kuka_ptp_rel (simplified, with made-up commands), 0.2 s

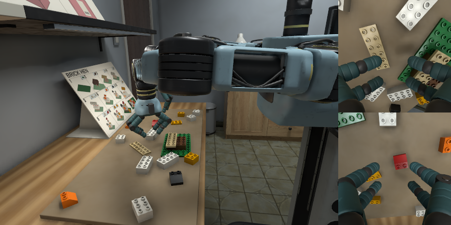R joints 100 34 -98 92 -82 87 -117, 501 -125 894, 0 0 -100, 99 -11 0, 47, tips 18 -31 131, 19 32 131, -19 31 131, -19 -32 131. L joints 98 27 -101 93 -83 83 -82, 482 76 860, -1 -1 -100, -83 -56 1, 33, tips 19 25 109, 19 -25 109, -19 -25 109, -19 25 109. Torso joints 598. Base. Camera 285 691 1157, 19 -93 -32, -98 -19 -4

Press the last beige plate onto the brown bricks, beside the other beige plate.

R: GRIP(46.3)
L: PTP_REL {A1 -0.86, A2 -1.69, A3 0.00, A4 -6.01, A5 0.30, A6 0.17, A7 2.42}
L: GRIP(33.5)
L: SET_index({index_x 0.0, index_y -1.4, index_z 0.3})
